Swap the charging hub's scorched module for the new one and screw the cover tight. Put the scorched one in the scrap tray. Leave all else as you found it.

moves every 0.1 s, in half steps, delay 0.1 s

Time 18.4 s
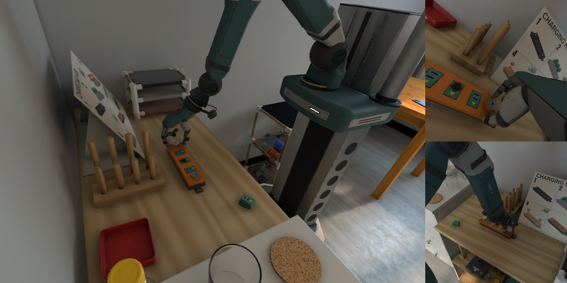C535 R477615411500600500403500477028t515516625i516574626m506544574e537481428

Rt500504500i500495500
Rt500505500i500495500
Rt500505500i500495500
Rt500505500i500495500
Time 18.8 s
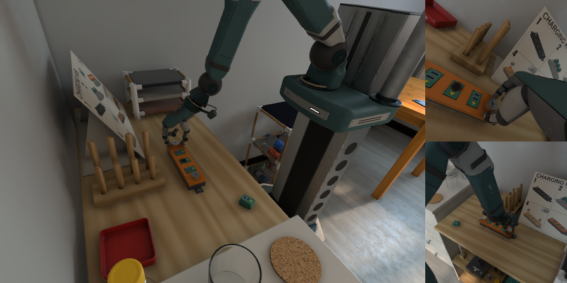C535 R477615411500600500403500477020t515521625i516568626m506544574e537481428

Rt500505500i500494500
Rt500505500i500494500
Rt500506500i500496500
Rt500502499i500497499
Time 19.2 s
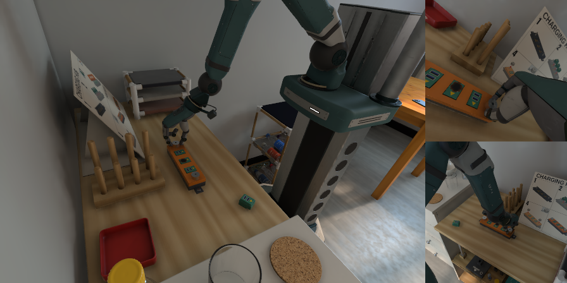C535 R477615411500600500403500477012t516526625i516563626m506544574e537481428

Rt500506498i501492497m500500499
Rt500510497i501488496m500500497
Rt500514496i502485495
R502496500i502486496m500500497
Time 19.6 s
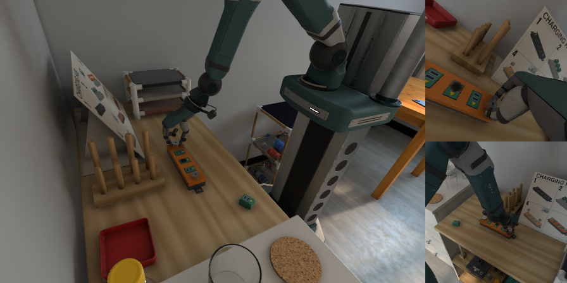C535 R477615410500600500403500477010t516528624i515562625m506544573e537481428

R500492500m500500497
R500484500m500500497
R498478502t501512497m500500497
R474484513500504500500
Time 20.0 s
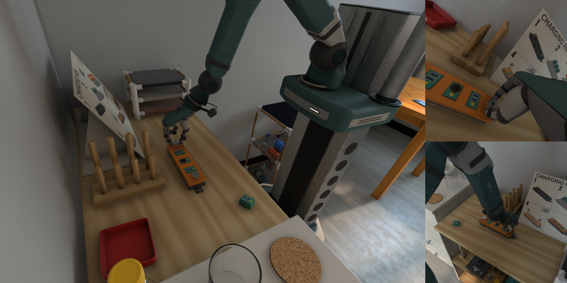C535 R477613410500600500403500477010t515528624i515562626m506544569e538480429

R447494527500508500500m500500497
R422508538500512500500
R411518543500512500500m500500497
R432536535500508500500
